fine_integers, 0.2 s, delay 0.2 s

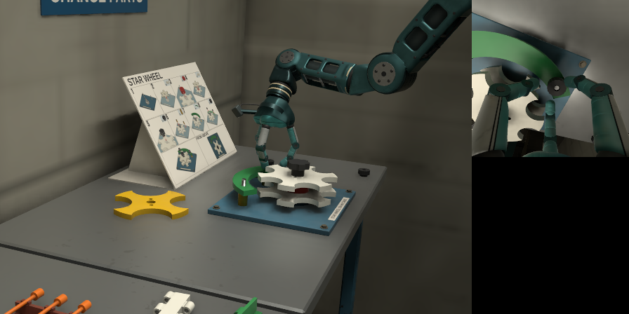R 505 161 79, 1 1 -100, 31 -95 0, 47, tips 0 -30 152, 30 18 153, -26 15 153. Base. Camera -541 1213 485, 72 -64 -26, -66 -75 5
50503,16068,7871,-30966,-4926,-126,4689,0,-3008,15215,3037,1753,15335,-2605,1504,15257,0,0,0

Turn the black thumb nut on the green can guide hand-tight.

50972,13898,7862,-31038,-4870,-42,3947,0,-3032,15222,2021,1202,15103,-2625,1473,15254,-9,0,-5
